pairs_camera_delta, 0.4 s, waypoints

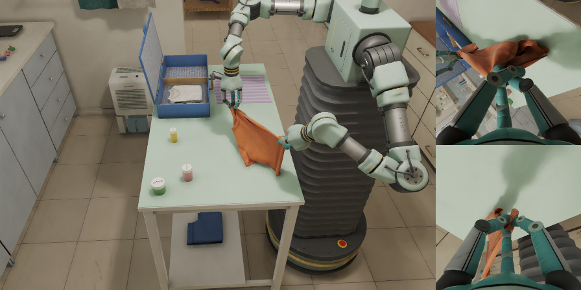R 59 -167 1473, 3 78 63, 88 -32 35, 0, tips 0 -4 147, 2 9 146, -11 2 149. L 239 -5 1303, -41 22 89, 71 69 15, 25, tips 0 -12 140, 1 24 137, 26 -1 129. Base. Camera 1855, -1 -75 -66

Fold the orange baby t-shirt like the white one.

R: position x=+1 y=-2 z=+0 rotation rx=+0.1 ry=-0.2 rz=+0.1 grip=+49 thumb thumb_x=+0 thumb_y=+31 thumb_z=-24 index index_x=-31 index_y=-26 index_z=-35 middle middle_x=+42 middle_y=-20 middle_z=-40 | L: position x=+2 y=-6 z=-5 rotation rx=+0.7 ry=+0.2 rz=-0.1 grip=+23 thumb thumb_x=+0 thumb_y=-15 thumb_z=-13 index index_x=-33 index_y=-5 index_z=-24 middle middle_x=+1 middle_y=+17 middle_z=-8 | base forward=+0 left=+0 turn_left=+0.0
